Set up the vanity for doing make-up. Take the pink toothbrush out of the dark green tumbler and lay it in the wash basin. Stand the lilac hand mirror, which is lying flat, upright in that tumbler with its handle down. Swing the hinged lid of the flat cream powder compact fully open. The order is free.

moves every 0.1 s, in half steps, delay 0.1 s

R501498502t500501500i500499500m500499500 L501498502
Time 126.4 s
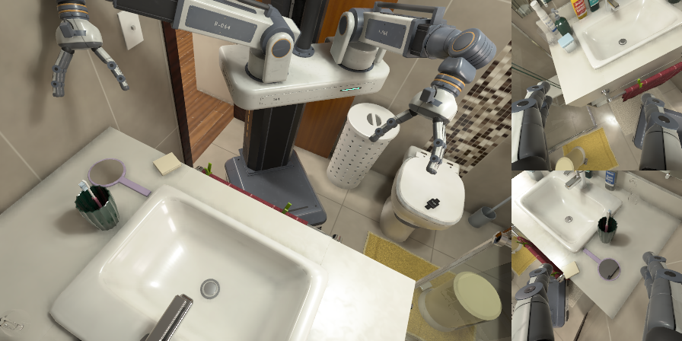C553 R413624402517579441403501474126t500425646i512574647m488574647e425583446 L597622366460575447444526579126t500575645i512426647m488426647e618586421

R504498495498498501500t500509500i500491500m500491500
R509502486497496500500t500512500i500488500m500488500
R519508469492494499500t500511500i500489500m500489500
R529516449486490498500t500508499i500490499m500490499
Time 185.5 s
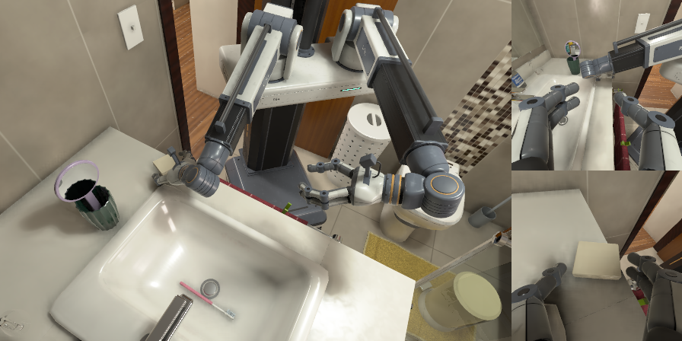C553 R451692397448560561570490570088t500447646i512552647m488552647e490648382 L543629348412534533538509592050t500534645i512467646m488467647e597610352

hold
hold
hold
R500496503t500505500i500496500m500496500
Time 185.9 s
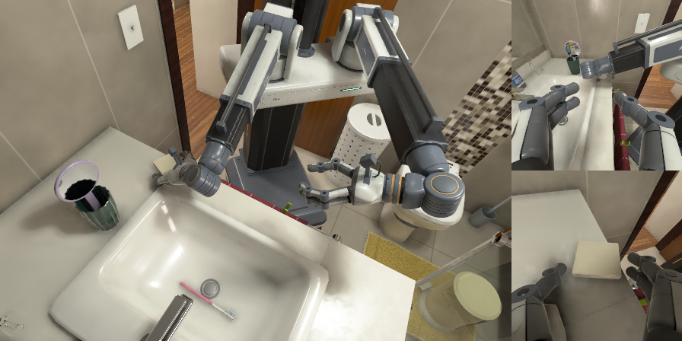C553 R451692397447560560571492570088t500447646i512552647m488552647e490648383 L543629348412534533538509592050t500534645i512467646m488467647e597610352

R500486503
R501484502
R501488502t500503500
Rt500512500i500492500m500491500
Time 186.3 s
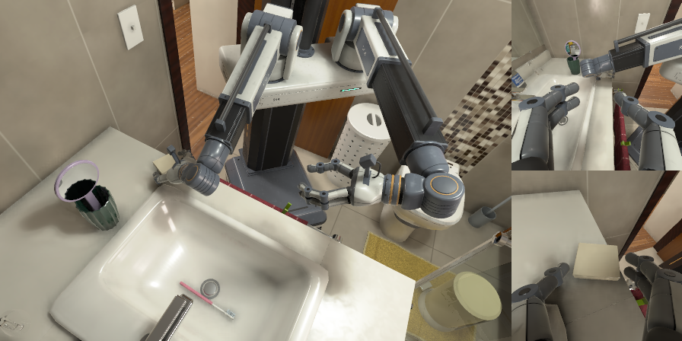C553 R451691397448560561570489570080t500452646i512549647m488548647e490646383 L543629348412534533538509592050t500534645i512467646m488467647e597610352

Rt500499500i500498500m500498500
Rt500509499i500491499m500491499
Rt500494500i500503500m500504500
R501498502
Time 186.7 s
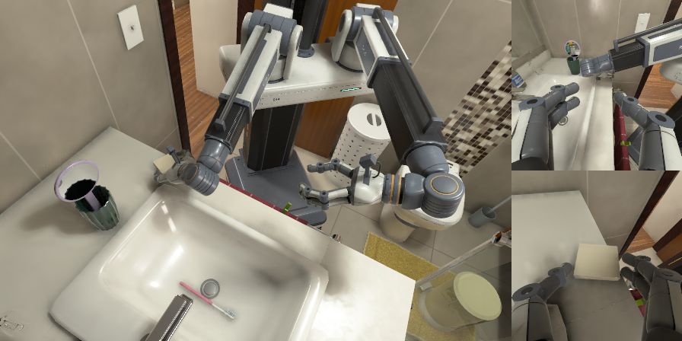C553 R451690397449560561570489570068t500457645i512542647m488542647e490646383 L543629348412534533538509592050t500534645i512467646m488467647e597610352

R503498500t500493500i500505500m500506500
Rt500497500m500503500
R501498502m500501500
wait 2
Rt500506500i500495500m500492500
Rm500490500
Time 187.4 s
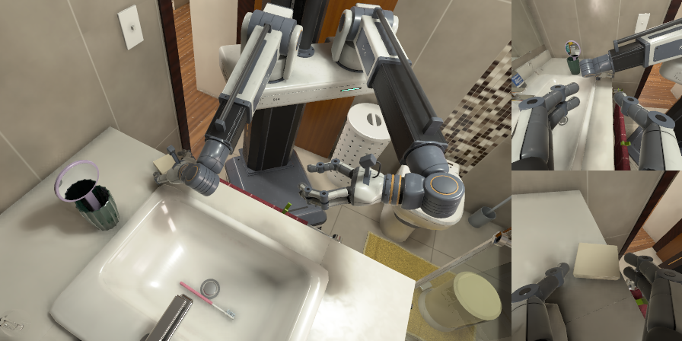C553 R451691397448560561570489570079t500451646i512547647m488548647e490646382 L543629348412534533538509592050t500534645i512467646m488467647e597610352

Ri500495500m500495500
Ri500495500m500496500
Rt500499500i500499500m500499500
Rt500501500
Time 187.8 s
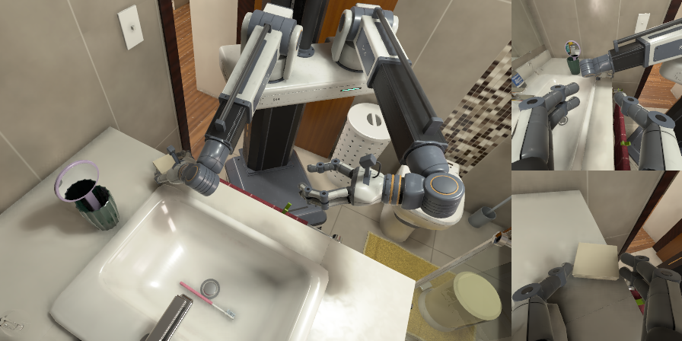C553 R451691397448560561570489570067t500456646i512540647m488540647e490646382 L543629348412534533538509592050t500534645i512467646m488467647e597610352

Rt500502500i500499500m500498500
hold
Ri500499500
hold
Rm500497500
R501496502
R500492503
R501484504
R499480506
R496476508
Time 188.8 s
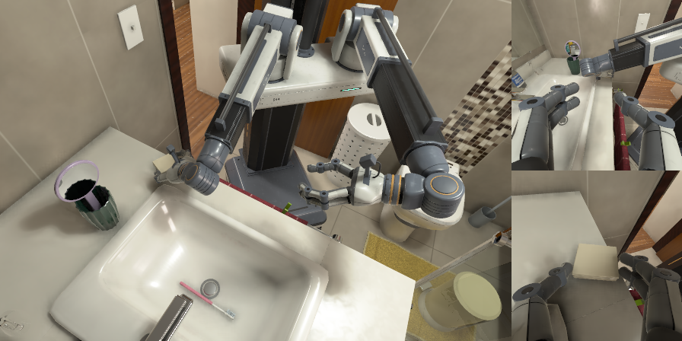C553 R451689397449560561570488570067t500456646i512540647m488540647e490644383 L543629348412534533538509592050t500534645i512467646m488467647e597610352

R494474509
R494474512
R492474513
R491476514
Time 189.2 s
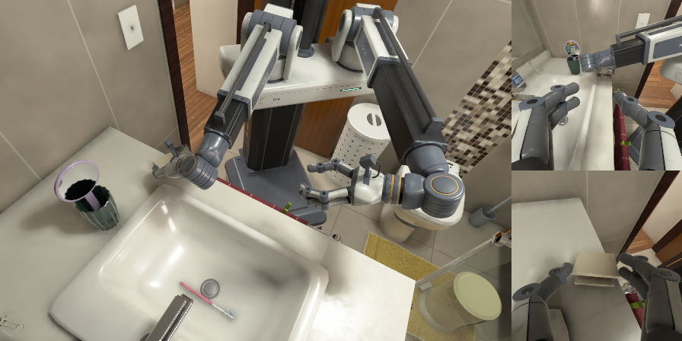C553 R450684399449560561570489570067t500456646i512540647m488540647e489640385 L543629348412534533538509592050t500534645i512467646m488467647e597610352

R491480514
R491486512
R493490510
R496492508
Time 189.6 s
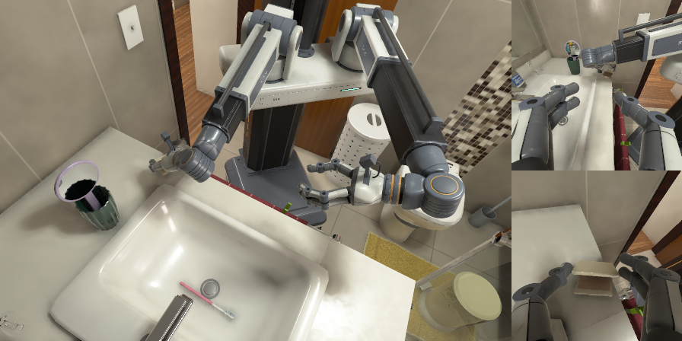C553 R448681401449560561570489570067t500456646i512540647m488540647e487638387 L543629348412534533538509592050t500534645i512467646m488467647e597610352

hold
hold
hold
Rt500501500m500499500
Rt500499500m500499500
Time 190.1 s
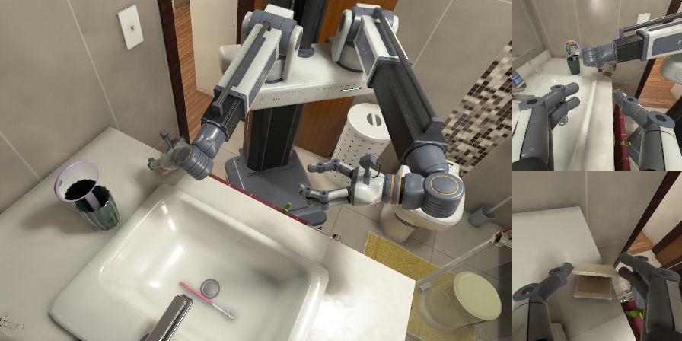C553 R447681402448560561570489570069t500455646i512541647m488541647e487638387 L543629348412534533538509592050t500534645i512467646m488467647e597610352

Rt500498500i500502500m500502500
Rt500497500i500503500m500503500
Rt500496500i500505500m500505500
Rt500496500i500506500m500507500
Ri500505500
Rt500499500
hold
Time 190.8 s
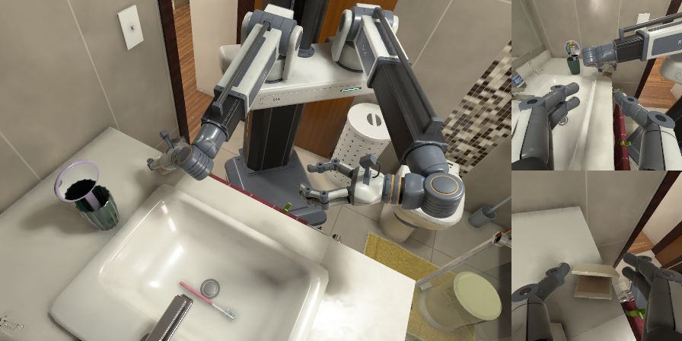C553 R447681402448560561570489570079t500451646i512547647m488548647e487638387 L543629348412534533538509592050t500534645i512467646m488467647e597610352

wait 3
R508506494
R518514487
R530520490
R541520502
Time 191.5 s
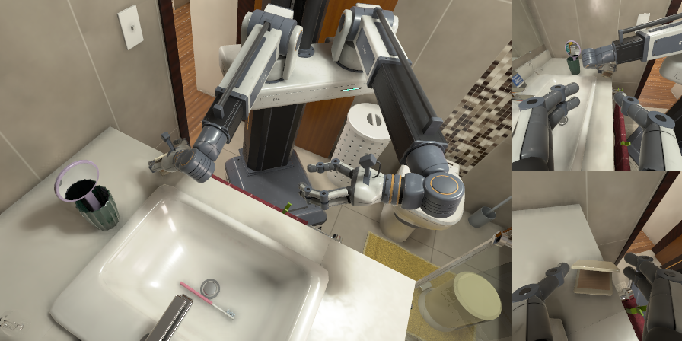C553 R449683400448560561570489570080t500451646i512548647m488548647e490640385 L543629348412534533538509592050t500534645i512467646m488467647e597610352

R545510521
R539496536
R518480541502500503500
R494468539508500507500
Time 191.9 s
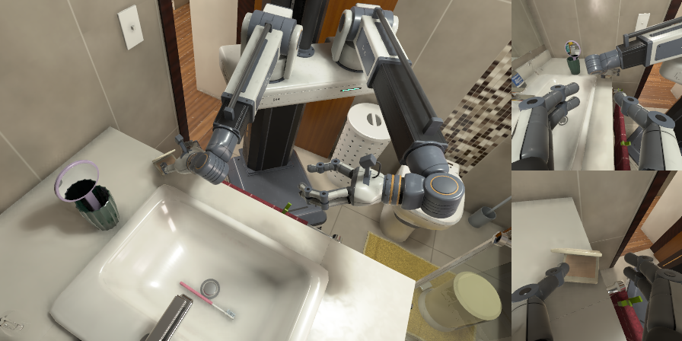C553 R458684405448560561570489571080t500451646i512548647m488548647e496641391 L543629348412534533538509592050t500534645i512467646m488467647e597610352

R479468538513502510500
R471476539517502513500
R470486537515500514500
R473494535513500510500
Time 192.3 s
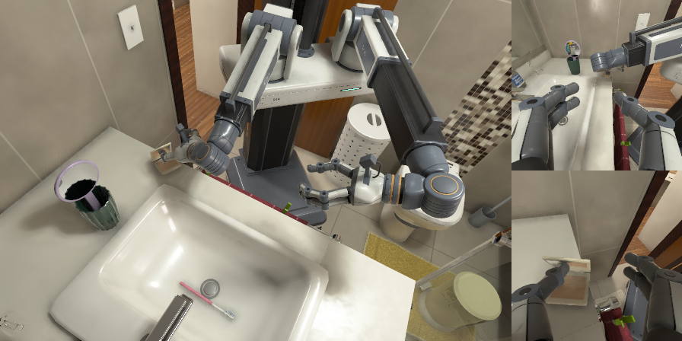C553 R453679412444550566571488569080t500451646i512548647m488548647e494642395 L543629348412534533538509592050t500534645i512467646m488467647e597610352

R480500527508500507500
R486502518
R490502513501500502500
R493500510
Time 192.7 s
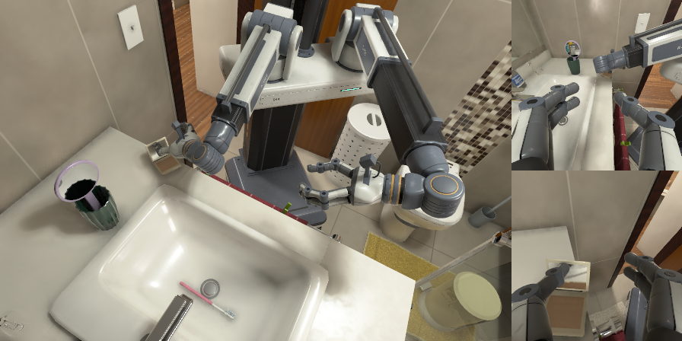C553 R449679417442544568572487569080t500451646i512548647m488548647e492644397 L543629348412534533538509592050t500534645i512467646m488467647e597610352

R496500508
hold
hold
hold
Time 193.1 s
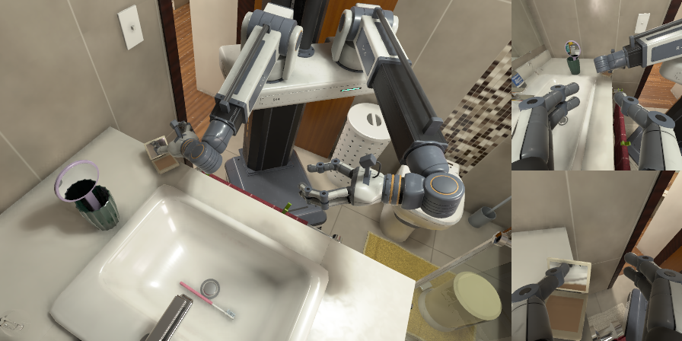C553 R448679418442544569572487568080t500451646i512548647m488548647e492644398 L543629348412534533538509592050t500534645i512467646m488467647e597610352

R503496500
R505494496
R506494495
R508492494
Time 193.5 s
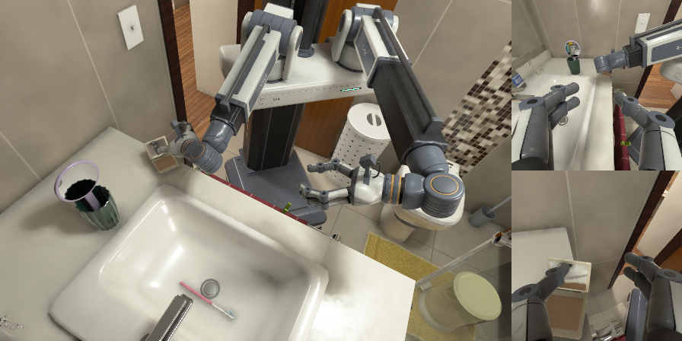C553 R448679417442544569572487569080t500451646i512548647m488548647e492644397 L543629348412534533538509592050t500534645i512467646m488467647e597610352

R513478488
R519460479499500498500
R525438464490500493500
R529422451482500486500
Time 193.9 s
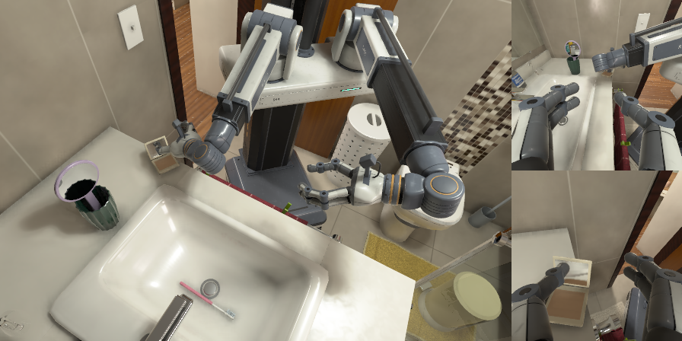C553 R451675415442544569572487569080t500451646i512548647m488548647e494641395 L543629348412534533538509592050t500534645i512467646m488467647e597610352

R529418449480500483500
R526426451480500483500
R518444464485500486500
R510464480491500492500
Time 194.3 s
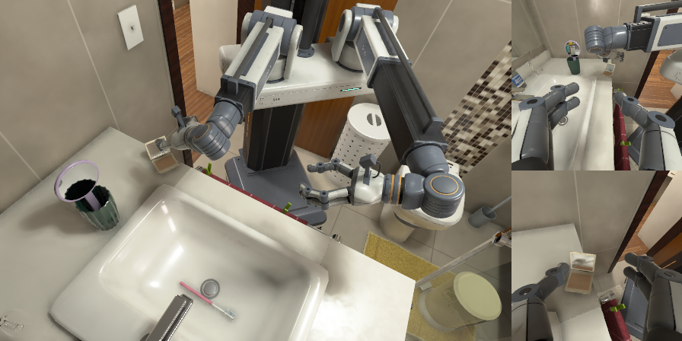C553 R457658403449561560570489570080t500451646i512548647m488548647e495618389 L543629348412534533538509592050t500534645i512467646m488467647e597610352

R505482494
hold
R501498502
hold
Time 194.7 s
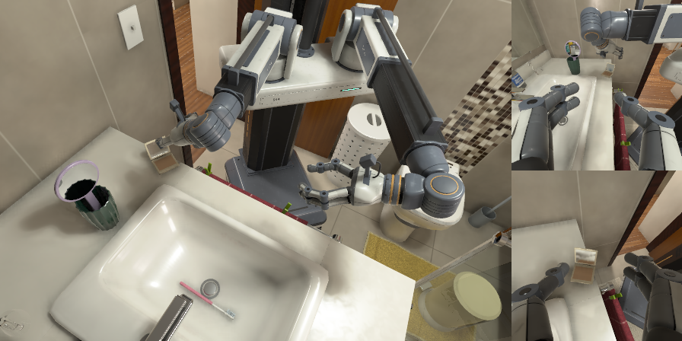C553 R458655401451564559570489571080t500451646i512548647m488548647e495616389 L543629348412534533538509592050t500534645i512467646m488467647e597610352

hold
hold
hold
hold
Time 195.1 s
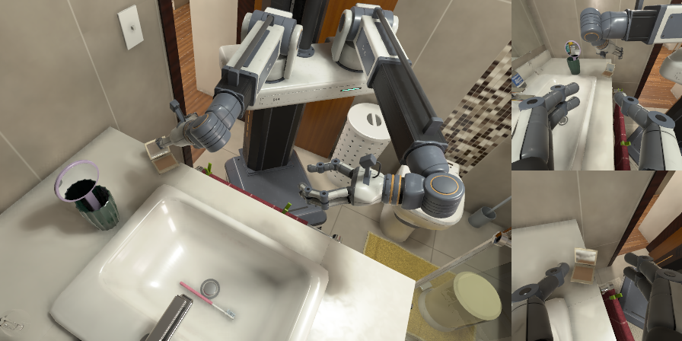C553 R458656401451564559570489571080t500451646i512548647m488548647e495616388 L543629348412534533538509592050t500534645i512467646m488467647e597610352

hold
hold
hold
hold
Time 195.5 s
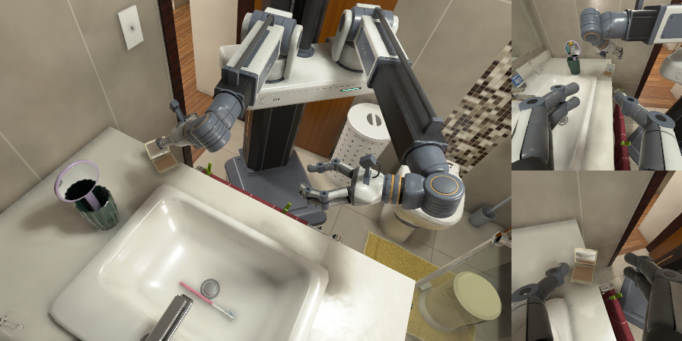C553 R458656401451564559570489571080t500451646i512548647m488548647e495616389 L543629348412534533538509592050t500534645i512467646m488467647e597610352

done
